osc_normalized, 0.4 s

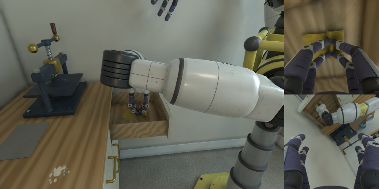R 654 87 1360, 39 42 -82, -20 91 36, 202, tips 29 -117 235, 29 116 235, -29 116 235, -29 -116 235. L 714 193 712, 0 0 -100, -83 -56 0, 0, tips 30 10 236, 29 -14 236, -29 -13 236, -29 10 236. Camera 82 948 1350, 56 -69 -46, -78 -62 -1

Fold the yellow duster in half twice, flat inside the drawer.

[0.000, 0.000, 0.000, 0.000, 0.000, 0.000, -1.00, 0.000, 0.000, 0.000, 0.000, 0.000, 0.000, 0.000, 0.000, 0.000, 0.000, 0.000, 0.000, 0.000, 0.000, 0.000, 0.000, 0.000, 0.000, 0.72, 0.001, 0.176, 0.020, 0.000, -0.184, 0.029, 0.000, -0.183, 0.029, 0.000, 0.199, 0.030]
